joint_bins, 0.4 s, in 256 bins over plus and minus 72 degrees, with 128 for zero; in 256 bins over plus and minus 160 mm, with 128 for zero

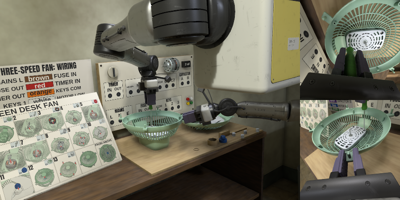R joints -11 37 -24 123 -143 20 -10, 405 -156 133, 74 62 -26, 65 -76 0, 16. L joints 87 -5 -108 61 95 -73 -45, 570 -96 193, 1 1 -100, -94 35 0, 22. Torso joints 431. Base. Camera -314 591 431, 77 -60 -20, -62 -78 -6

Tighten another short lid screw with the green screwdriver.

128 128 128 128 128 128 128 24 128 128 129 128 128 127 114 38 128 128 128 128
